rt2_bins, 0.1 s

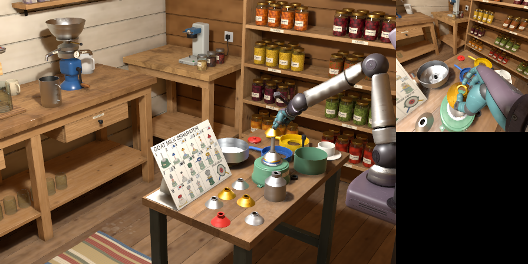R 637 -77 273, 43 25 -87, 50 -86 0, 14, tips 18 26 107, 17 65 108, 6 45 63, -10 43 56, -22 41 51. Base. Camera -548 1798 1178, 61 -69 -39, -75 -66 0

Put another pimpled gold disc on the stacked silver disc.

0 128 128 128 128 128 128 255 128 128 128 128 128 128 128 128 128 128 128 128 128 128 128 128 128 128
